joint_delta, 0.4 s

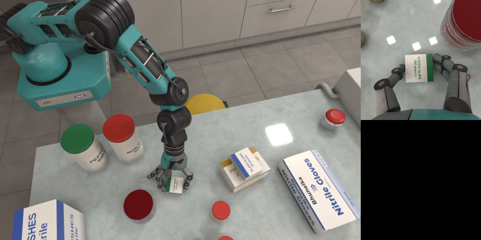R joints -51 65 85 31 14 148, 505 362 16, 51 -17 -84, -32 -95 -1, 53, tips 0 -37 122, 19 30 123, 0 31 123, -19 84 110. Camera 753 363 764, -54 8 -84, 21 98 -5

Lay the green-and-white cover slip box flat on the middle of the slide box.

R500500500500500500479t500503501i500497500m500494500r500502498
